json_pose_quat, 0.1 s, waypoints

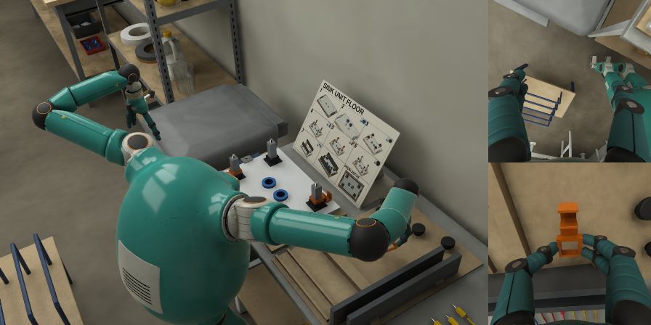R 353 -477 948, 3 12 -99, 89 -45 -3, 31, tips 0 -24 145, 12 24 146, -12 24 146. L 221 454 1075, 0 0 -100, 0 -100 0, 126, tips 0 75 145, 12 -74 147, -12 -74 147. Base. Camera -642 -896 2158, 55 54 -64, 64 -76 -9
{"right": {"position": [0.353, -0.477, 0.948], "rotation": [0.042, -0.850, -0.524, -0.042], "gripper": 0.031, "thumb": [0.000, -0.024, 0.145], "index": [0.012, 0.024, 0.146], "middle": [-0.012, 0.024, 0.146]}, "left": {"position": [0.221, 0.454, 1.075], "rotation": [0.000, 1.000, 0.000, 0.000], "gripper": 0.126, "thumb": [0.000, 0.075, 0.145], "index": [0.012, -0.074, 0.147], "middle": [-0.012, -0.074, 0.147]}, "base": [0.000, 0.000, 0.000]}

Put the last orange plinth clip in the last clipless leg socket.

{"right": {"rotation": [0.040, -0.847, -0.528, -0.042], "gripper": 0.017, "thumb": [0.000, -0.014, 0.142], "index": [0.012, 0.017, 0.145], "middle": [-0.012, 0.017, 0.145]}, "left": {"position": [0.221, 0.454, 1.076]}, "base": [0.009, 0.004, 0.090]}
